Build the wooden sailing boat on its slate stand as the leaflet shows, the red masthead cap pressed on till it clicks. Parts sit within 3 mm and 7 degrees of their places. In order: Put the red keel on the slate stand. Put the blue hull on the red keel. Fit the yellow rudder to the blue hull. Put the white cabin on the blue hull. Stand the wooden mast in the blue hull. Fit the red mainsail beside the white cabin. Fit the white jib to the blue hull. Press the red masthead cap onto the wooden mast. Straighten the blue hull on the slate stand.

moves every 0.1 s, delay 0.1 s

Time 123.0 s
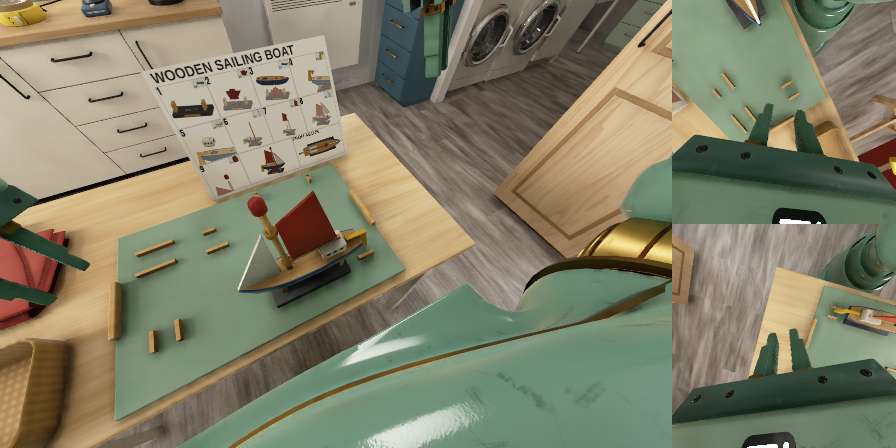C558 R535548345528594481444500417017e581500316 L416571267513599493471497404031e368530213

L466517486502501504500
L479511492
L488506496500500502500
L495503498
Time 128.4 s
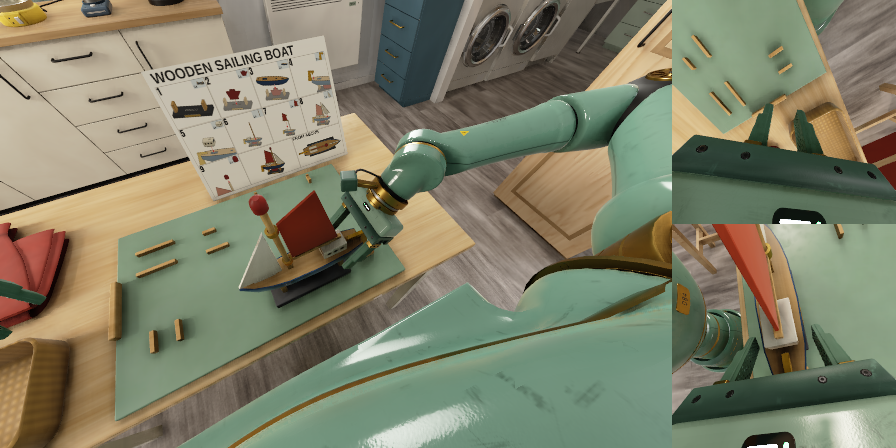C558 R497607298443577470454500589074e599548319 L400580261508600495470498405031e367534198

R512484505
R516479507
R522474513503500495500
R527470519505500489500
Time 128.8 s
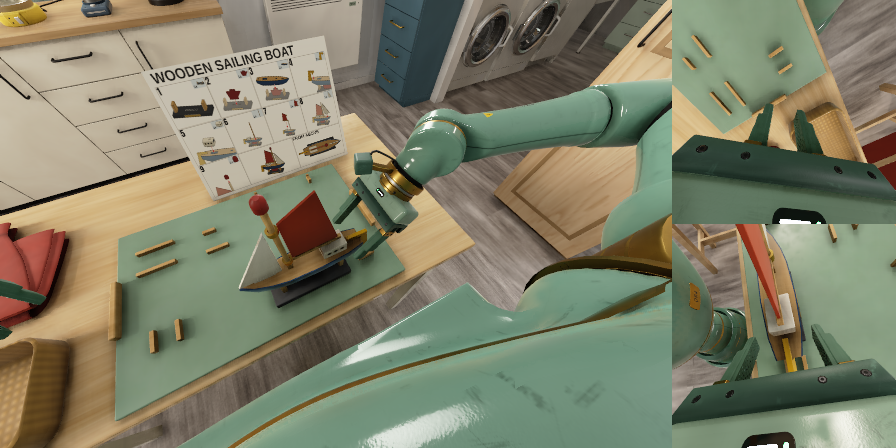C558 R503600301444577471454500589074e604545315 L400580261508600495470498405031e367534198

R533470526507500485500
R538472532508500484500
R541474535508500483500
R540476536508500483500
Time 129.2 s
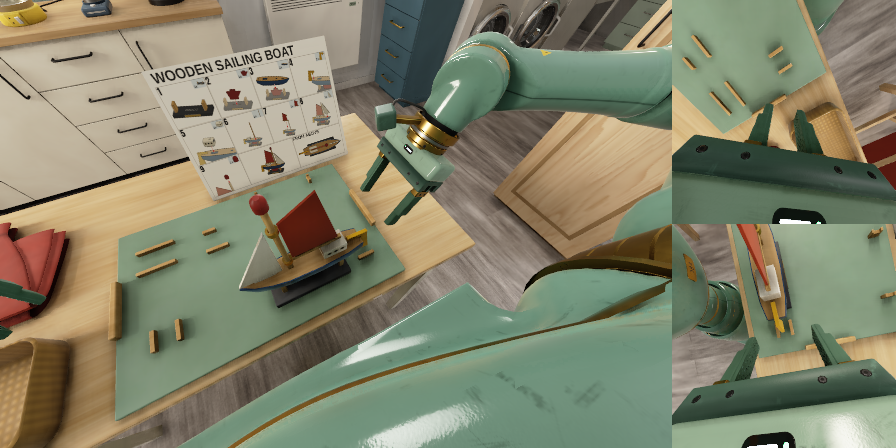C558 R517587313461590480454499589074e610539309 L400580261508600495470498405031e367534198

R534481531507500485500
R527486524506500488500
R517491516504500491500
R509495509503500495500
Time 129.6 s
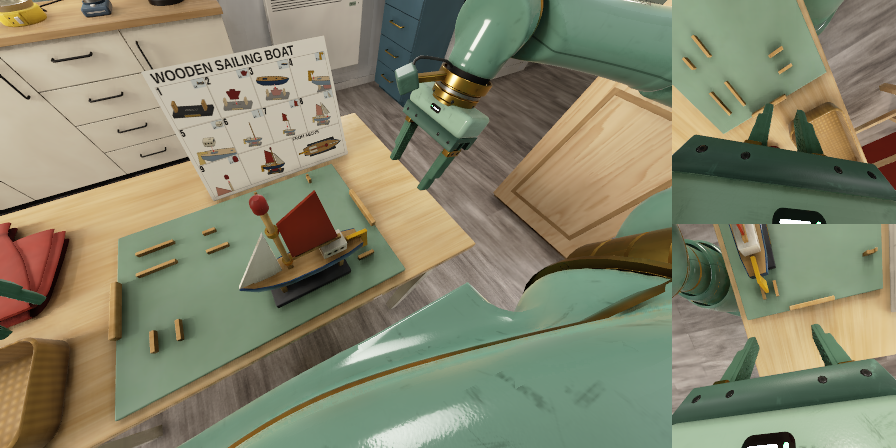C558 R530580325478597489455500589074e611536308 L400580261508600495470498405031e367534198

R504498503
hold
R500500500500500499500
hold
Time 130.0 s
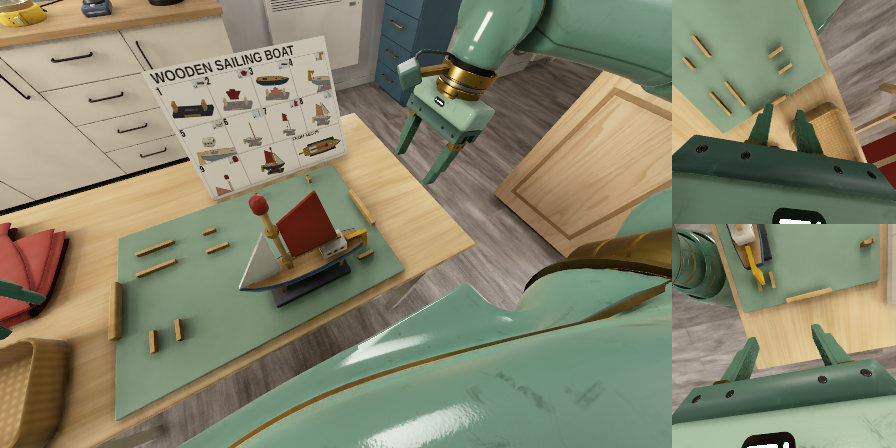C558 R532579327481598491454499589074e611535308 L400580261508600495470498405031e367534198

hold
hold
hold
hold
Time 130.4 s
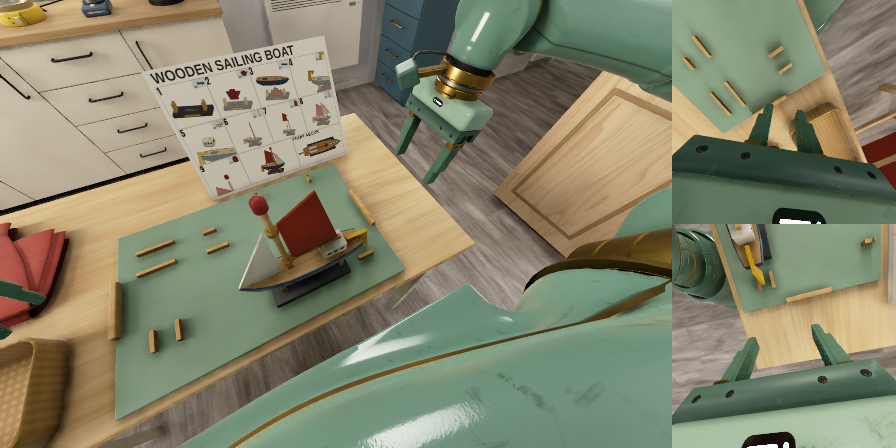C558 R532579327482598491454500589074e610535309 L400580261508600495470498405031e367534198

hold
hold
hold
hold
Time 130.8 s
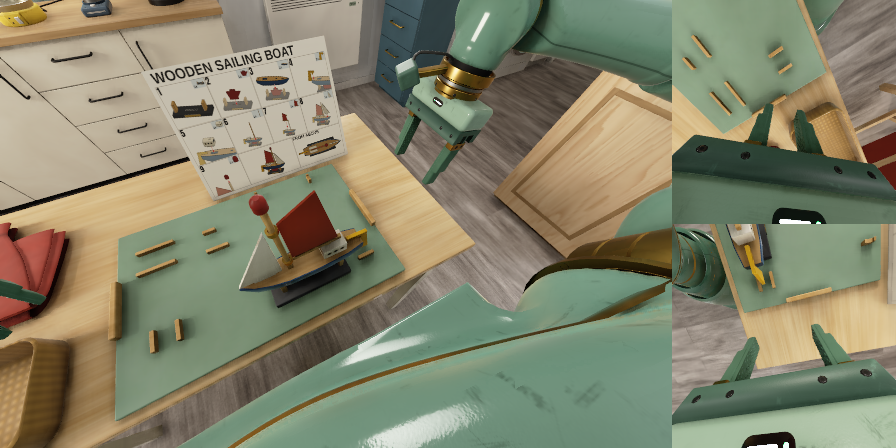C558 R532579327482598491454500589074e610535309 L400580261508600495470498405031e367534198

done
